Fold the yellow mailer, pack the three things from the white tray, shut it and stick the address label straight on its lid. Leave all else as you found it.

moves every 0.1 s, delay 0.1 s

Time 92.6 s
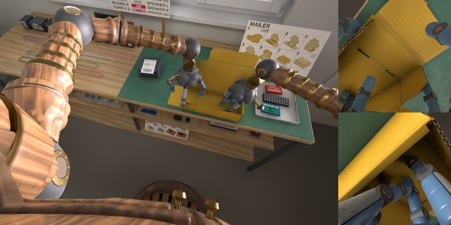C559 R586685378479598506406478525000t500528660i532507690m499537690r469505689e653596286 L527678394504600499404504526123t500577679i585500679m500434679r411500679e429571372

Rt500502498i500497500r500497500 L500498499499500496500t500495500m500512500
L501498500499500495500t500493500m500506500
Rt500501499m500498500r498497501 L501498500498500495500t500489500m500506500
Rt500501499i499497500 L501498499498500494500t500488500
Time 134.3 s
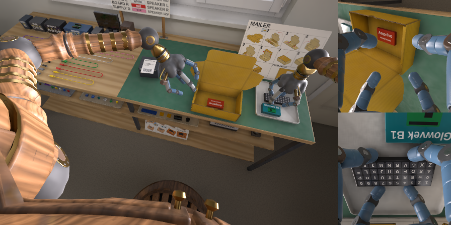C559 R657687389500600500451500587073t500450677i547495677m495543677r456505677e655586288 L525651383561578485429545445085t500552679i552500679m500448679r447500679e387582353

R499498499
Ri483509495m509487496r516490495
R499498499
Ri483510494m510487495r516488494
hold
Ri483511494m511487495r516487494
R499492499
R499482499i483512494m512487495r515485494
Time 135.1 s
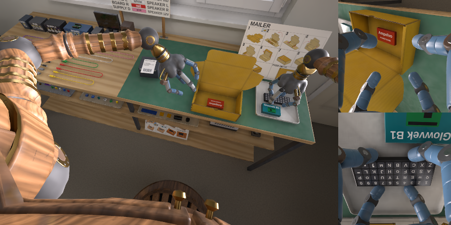C559 R657687388500600500451500587074t500450677i547496678m495543677r456504677e655586288 L525651383561578485429545445085t500552679i552500679m500448679r447500679e387582353

R497470497e504484499
R492459492e508478496
R487453487i483513494m514487495e511475490
R482453484e511475487
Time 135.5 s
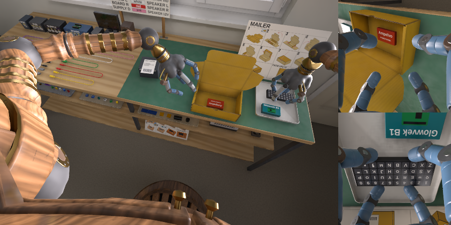C559 R655675387500600501451500587074t500450677i547496678m495543677r455503677e658579284 L525651383561578485429545445085t500552679i552500679m500448679r447500679e387582353

R477461478e510480487
R469474472i483514493m515487495e510486483
R464488467e509495482
R461498465499501501500e507501484
